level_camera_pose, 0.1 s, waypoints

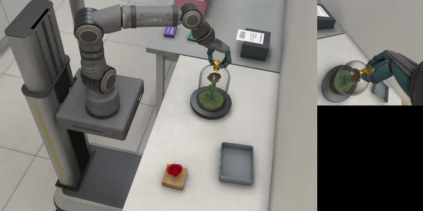R 208 826 921, 0 100 0, 98 0 -18, 20, tips 13 22 104, 18 54 105, 3 55 105. Base. Camera 1890, 0 75 66, 100 -1 0
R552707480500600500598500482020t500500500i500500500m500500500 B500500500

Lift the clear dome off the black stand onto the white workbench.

R552706480500600500598500481005t501510498i499493498m500497499 B501500500
